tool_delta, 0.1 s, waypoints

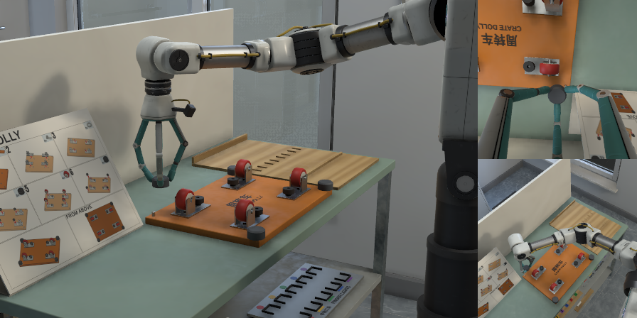R -180 533 1703, 0 100 0, -82 0 -57, 34, tips 0 -24 198, 20 12 199, -21 12 199. Base. Camera 636, 0 27 96, 100 0 0

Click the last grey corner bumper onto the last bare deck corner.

R507526542499499499486t500513497i483489494m517491494 B500500500
